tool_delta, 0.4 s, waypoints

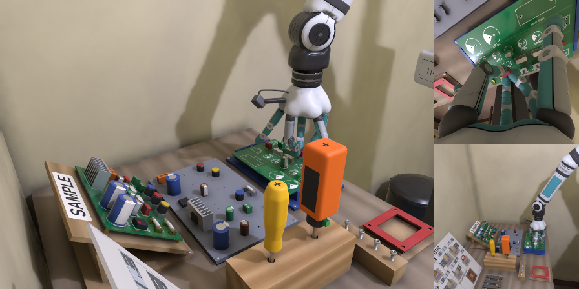R 176 354 665, 0 100 0, 74 0 67, 6, tips 0 -11 146, 95 -30 143, 7 9 147, -6 9 146, -100 -32 140. Base. Camera 420, -1 45 89, 100 3 0

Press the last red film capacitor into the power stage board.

R500503520500500506494t500512492i504498497m493490493r507491493l500500500 B500500500
